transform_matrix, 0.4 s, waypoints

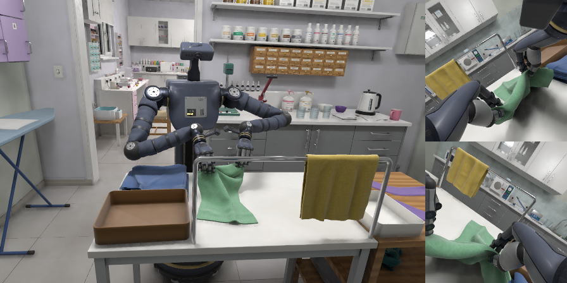R 499 -11 124, 38 12 -91, 92 -3 38, 6, tips 16 32 125, 22 53 126, 4 53 126, -13 48 123, -28 49 110. L 460 134 124, 32 -25 -91, -88 27 -39, 1, tips 17 -38 125, 23 -53 127, 4 -54 125, -12 -46 120, -28 -49 109. Base. Camera 1549 -330 614, -91 28 -31, 28 96 4
right matrix: -0.016 0.923 0.384 0.499 0.992 -0.035 0.125 -0.011 0.128 0.383 -0.915 0.124; gripper: 0.006; thumb: 0.016 0.032 0.125; index: 0.022 0.053 0.126; middle: 0.004 0.053 0.126; ring: -0.013 0.048 0.123; little: -0.028 0.049 0.110
left matrix: -0.346 -0.880 0.324 0.460 -0.929 0.273 -0.250 0.134 0.131 -0.388 -0.912 0.124; gripper: 0.001; thumb: 0.017 -0.038 0.125; index: 0.023 -0.053 0.127; middle: 0.004 -0.054 0.125; ring: -0.012 -0.046 0.120; little: -0.028 -0.049 0.109
base: 0.000 0.000 0.000

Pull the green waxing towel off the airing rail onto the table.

right matrix: -0.013 0.934 0.358 0.480 0.991 -0.034 0.126 -0.006 0.130 0.356 -0.925 0.090; gripper: 0.000; thumb: 0.017 0.055 0.117; index: 0.020 0.040 0.121; middle: 0.005 0.046 0.123; ring: -0.013 0.047 0.122
left matrix: -0.343 -0.889 0.305 0.433 -0.929 0.274 -0.248 0.135 0.137 -0.368 -0.920 0.092; gripper: 0.000; thumb: 0.019 -0.070 0.110; index: 0.019 -0.033 0.118; middle: 0.005 -0.046 0.121; ring: -0.012 -0.044 0.119
